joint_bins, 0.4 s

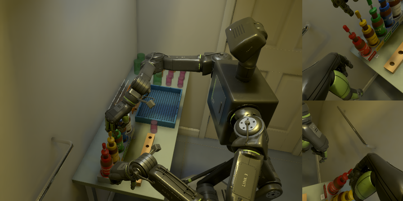R joints 83 15 -76 97 -128 65 -129, 520 103 261, 12 19 -97, 81 55 21, 0, tips 21 44 81, 17 48 124, 6 44 75, -10 40 66, -23 39 59. L joints 62 66 -62 111 75 -59 9, 482 255 164, -1 0 -100, -83 56 1, 41, tips 15 -8 125, 15 -85 125, 6 -43 75, -10 -41 66, -21 -39 59. Torso joints 437. Base. Camera 410 800 1021, -3 -77 -64, -100 2 2

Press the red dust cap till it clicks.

124 158 135 196 140 136 131 0 128 128 128 128 127 128 128 128 128 128 128 128 128 128 128 130 129 125 128 129 129 128 110 128 128 128 128 128 128 128 128 128 128 128 128 128 128 128 128 128 128 128
